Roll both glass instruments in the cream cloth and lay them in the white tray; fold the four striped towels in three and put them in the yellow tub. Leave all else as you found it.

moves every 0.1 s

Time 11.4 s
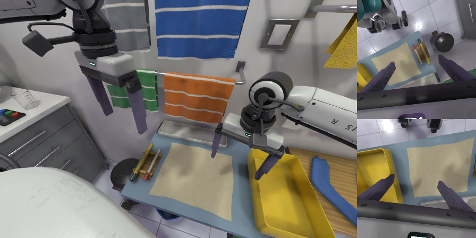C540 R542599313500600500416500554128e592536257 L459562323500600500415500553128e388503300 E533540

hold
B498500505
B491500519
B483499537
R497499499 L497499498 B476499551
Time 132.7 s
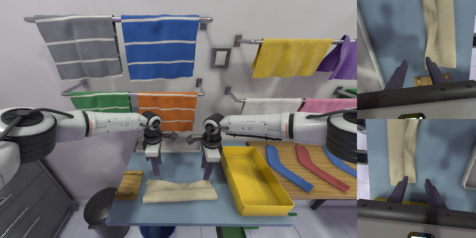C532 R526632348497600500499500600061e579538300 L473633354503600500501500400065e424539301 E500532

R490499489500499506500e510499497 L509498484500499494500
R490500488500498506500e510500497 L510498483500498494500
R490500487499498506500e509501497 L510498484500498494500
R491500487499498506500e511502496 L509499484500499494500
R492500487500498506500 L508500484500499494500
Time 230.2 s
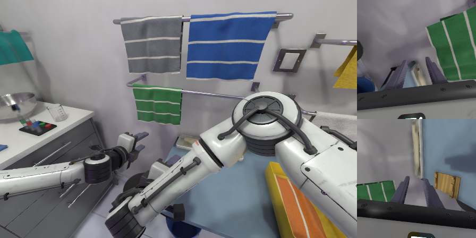C532 R494602340531540587471590469052e532531298 L456602372520538591529410531065e380556275 E500532

R499489521512494492540e493504498 L496491509513493492540
R499489521513493492536e499510501 L495490509513493492523
R499489520513493492500e501512502 L495490509513494492500
R500489520513493493500e502511502 L495490509513494492500
R499489519513493493500e503511502 L495490509513493492500
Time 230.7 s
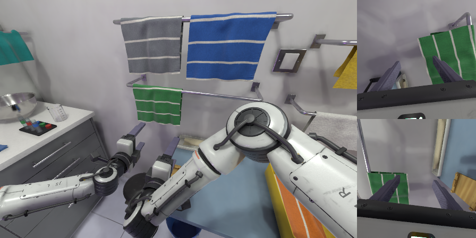C532 R494596351523513596487599490095e531535299 L454597377511512599513401511095e383567274 E500532

R499489519513494492500e503513502 L494490509513493493500
R499489519513494492500e504512502 L495489508513493493500
R498489519513493492500e507512503 L494490508513493492500
R498489519513493492500e507512503 L494491508513494492500
R498489518513493493500e507511502 L494490507513494492500e508509501
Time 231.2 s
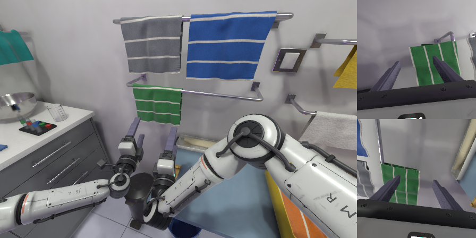C532 R493590361513488599501599512095e534541300 L451591381500489599500401489095e390576276 E500532

R498490518512493493500e508512502 L494491506513493492500e519515505
R498490517512494493500e509513502 L495491507513493493500
R498491515511494493500e509513502 L496493506511494494500
R498493512508495494500e508509502 L496493505508495495500
R499495508506497496500e506506501 L497496503506497496500
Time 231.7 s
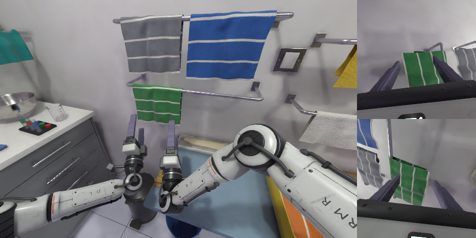C532 R491584370498466594511593534095e538547301 L448586384486468594490406466095e400582279 E500532

R499497504503498498500 L498498501
R500499501 L499499500501499499500
hold
hold
hold
hold
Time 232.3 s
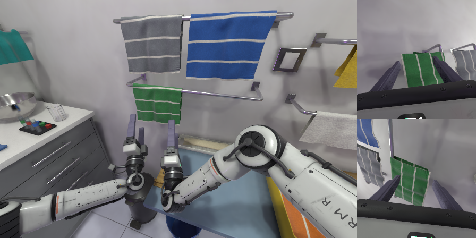C532 R491584370497465593511593535095e539548301 L448586384485466593488407464095e401584280 E500532

R501500502 L501500503
R502499505e505504501 L501500506
R503498508e508506502 L502500510
R503497509e508505502 L503500512
R503497510500500500500e506502501 L502501514
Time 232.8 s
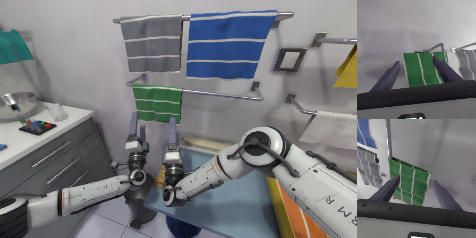C532 R493583374497465593512593535095e542550301 L449586389485466593488407464095e404584281 E500532

R503496511e507503501 L502499515
R503498512e508506501 L501500515
R502499514500500500500e509511501 L500500515499501501500
R500498515e508511500 L498498515
R499499514e508509499 L498498515500500500500
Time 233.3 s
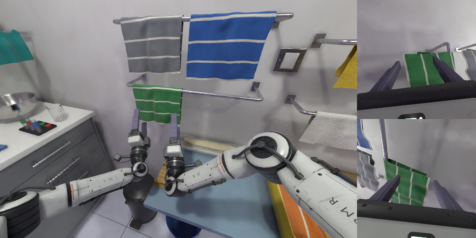C532 R494582381498464593511593536095e546554302 L448586397486466593489407464095e408582285 E500532

R500496512e505506500 L498496513
R500496510e505504500 L498496511
R500495508e505502500 L499495509
R500496505500500500460e504503500 L500496506499500500460
R500499502500500500460e503504500 L500499503500500500460
